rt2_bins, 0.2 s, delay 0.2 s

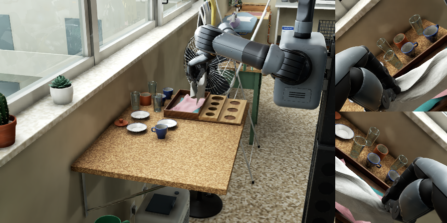R 501 -342 190, -1 3 -100, 100 8 -1, 0, tips 15 41 121, 23 47 124, 6 50 125, -13 48 121. L 495 -179 190, 0 -3 -100, -100 4 0, 0, tips 13 -42 120, 23 -44 123, 6 -57 122, -13 -47 121. Base. Camera 91 1618 794, 27 -88 -39, -96 -29 0

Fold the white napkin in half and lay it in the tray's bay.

0 142 128 128 128 128 128 255 128 128 128 128 128 128 128 128 128 128 128 128 143 129 128 128 128 128 255 128 128 128 128 128 128 128 128 128 128 128 128 128 128 128
